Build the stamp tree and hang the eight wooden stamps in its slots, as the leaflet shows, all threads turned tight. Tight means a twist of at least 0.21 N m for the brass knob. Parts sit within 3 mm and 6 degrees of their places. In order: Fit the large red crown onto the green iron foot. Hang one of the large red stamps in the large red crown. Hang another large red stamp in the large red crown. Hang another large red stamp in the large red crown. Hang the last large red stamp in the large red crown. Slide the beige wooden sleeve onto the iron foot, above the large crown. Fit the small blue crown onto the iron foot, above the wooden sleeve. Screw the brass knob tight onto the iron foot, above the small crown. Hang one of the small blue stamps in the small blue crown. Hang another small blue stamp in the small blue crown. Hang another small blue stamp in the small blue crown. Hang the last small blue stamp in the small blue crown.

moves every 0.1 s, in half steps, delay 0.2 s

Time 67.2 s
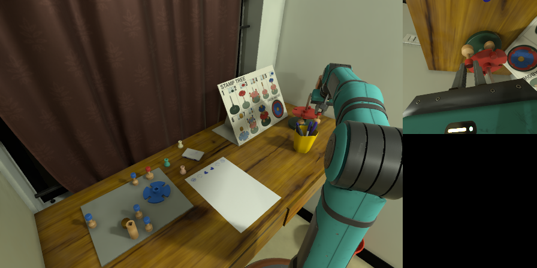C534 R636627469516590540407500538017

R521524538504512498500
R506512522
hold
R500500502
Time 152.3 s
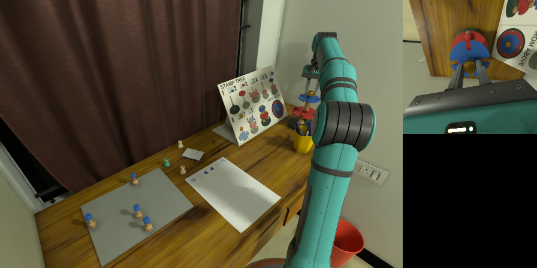C534 R629611488500600500422500562029

R497498494500650502500
R497498494500650502500
R497498494500650502500
R498498496500650502500
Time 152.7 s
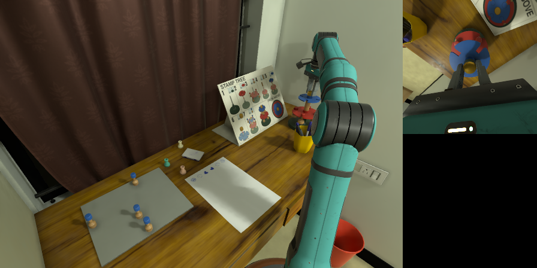C534 R629611488500600500502500600029

R498498496500650500500
R498498496500650500500
R498498496500648502500
R498498496500648502500
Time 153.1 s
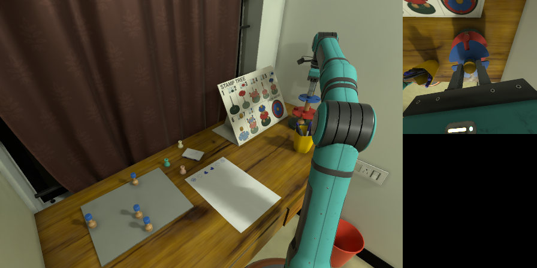C534 R629611488500600500567500574029

R498498498500628502500
R498498498500586502500
R498498498500546502500
hold
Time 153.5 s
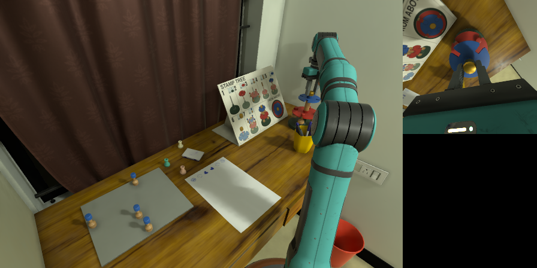C534 R629611488500600500600500503029

hold
hold
hold
R498498498500498500513
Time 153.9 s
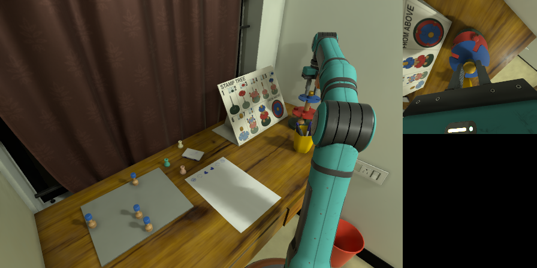C534 R629611488500600500600500495029

hold
hold
R502496496
R502496496500480502500
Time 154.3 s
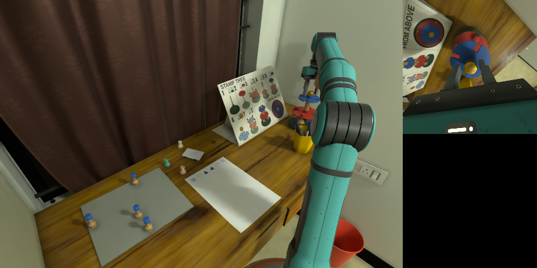C534 R628612488500600500600499495042

R502496496500438502500
R500496498500396500500
R500498498500368500500
R500498498500356500500
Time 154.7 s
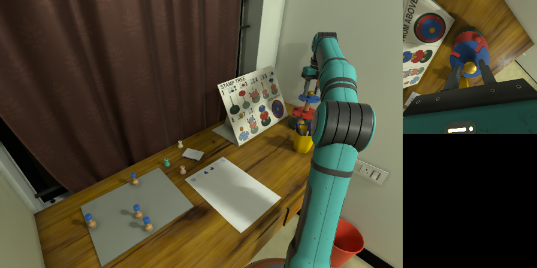C534 R628611488500600500599500512042

R500498496500352500500
R502496496502350500500
R500496496502350500500
R500496496502350500500
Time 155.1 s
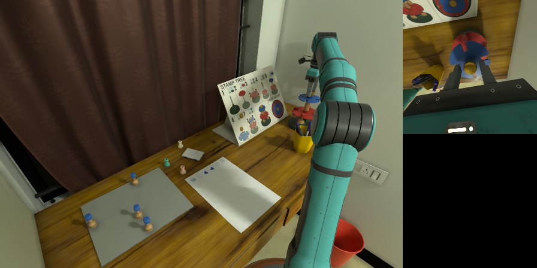C534 R628612488500600500555500584042

R500498498500350500500
R500498498500350500500
R502496498500350500500
R502496496500350500500
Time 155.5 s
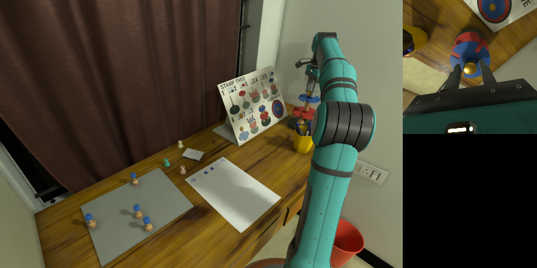C534 R628612488500600500476500597042

R502496496502350500500
R500498496502350500500
R500498496500350500500
R500496498500350500500
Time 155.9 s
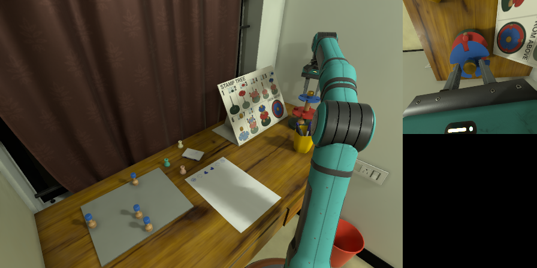C534 R628611488500600500418500558042

R500496498500350500500
R502496498500352500500
R502498496500352500500
R502498496500350500500
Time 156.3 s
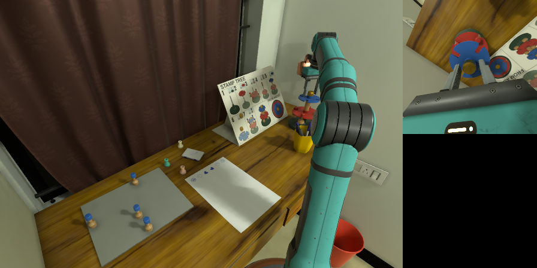C534 R628611488500600500402500480042

R500498496500350502500
R500496498500350502500
R500496498500350500500
R500496498500350500500
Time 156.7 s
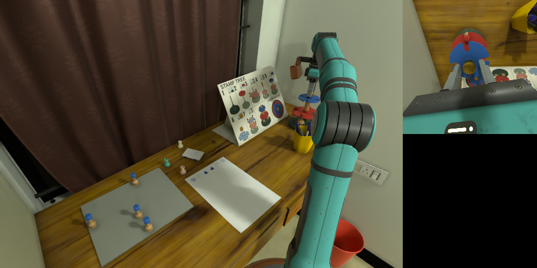C534 R628612488500600500456500410042

R500496496500350500500
R502498496500350500500
R502498498500352500500
R502498498500372500500
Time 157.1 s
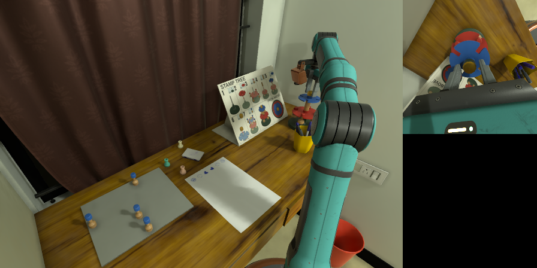C534 R628611488500600500526500403042

R500496498500414500500
hold
hold
hold
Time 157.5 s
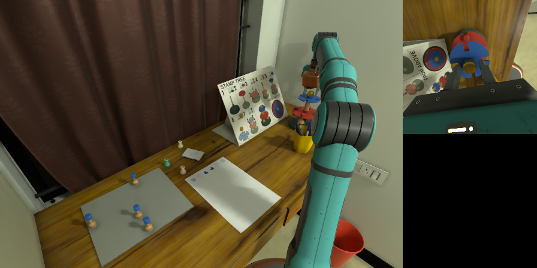C534 R628611488500600500578500438042

hold
R500498496500500500460
R500498496500500500460
R500498496500500500464
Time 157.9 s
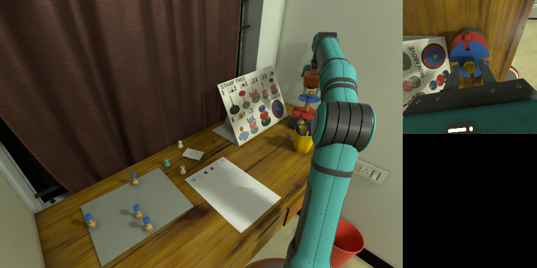C534 R628611488500600500581500441042

R500498498
R500498498500520500500
R500498498500562500500
R500498498500604500500
R500498498500632500500
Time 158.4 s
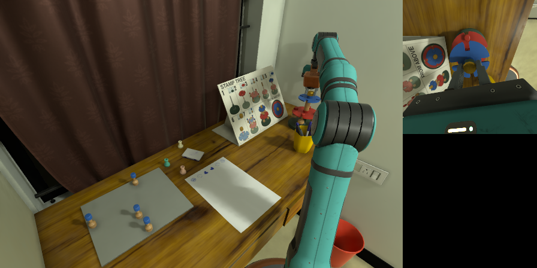C534 R628611488500600500580500440028

R500498498500644500500
R500498496500648500500
R500498496500650500500
R502498496500650500500
